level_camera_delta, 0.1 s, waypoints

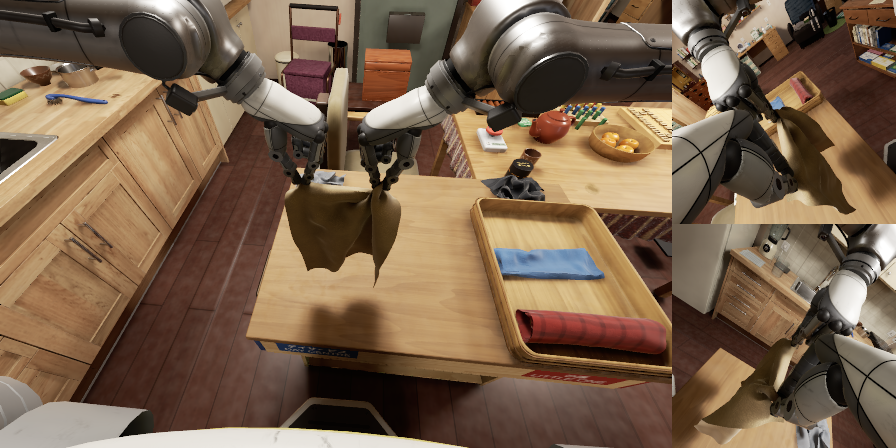R 72 298 332, 0 100 0, -99 0 16, 0, tips 17 42 135, 18 56 136, 7 48 68, -11 47 60. L -55 298 343, 0 100 0, -100 0 2, 0, tips 17 -41 134, 18 -56 136, 7 -48 68, -11 -47 60. Base. Camera 638, 0 78 63, 100 0 0

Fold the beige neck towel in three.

R501500499500500500501t505540479i508462477m500500500r500500500 L501500499500499500501t505462480i508536478m500500500r500500500 B500500500
